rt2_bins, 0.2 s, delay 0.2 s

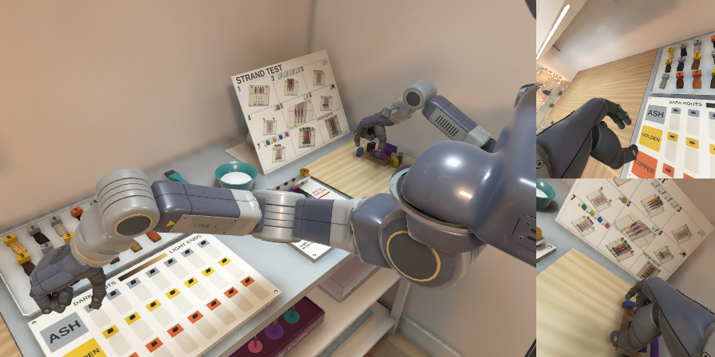R 525 -380 68, 0 0 -100, 100 -6 0, 41, tips 15 9 124, 15 87 125, 6 43 74, -10 40 66, -21 39 59. L 457 525 165, 0 -1 -100, -71 -70 1, 36, tips 16 -21 124, 24 -72 126, 6 -72 125, -10 -40 66, -22 -39 60. Base. Camera -43 627 692, 58 -59 -56, -70 -72 3

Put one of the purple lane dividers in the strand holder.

0 126 119 125 128 128 133 141 128 126 128 128 130 128 128 128 128 128 128 128 128 128 128 128 128 128 128 128 128 159 128 128 128 128 128 128 128 128 128 128 128 128 128 128 128 128 128 128
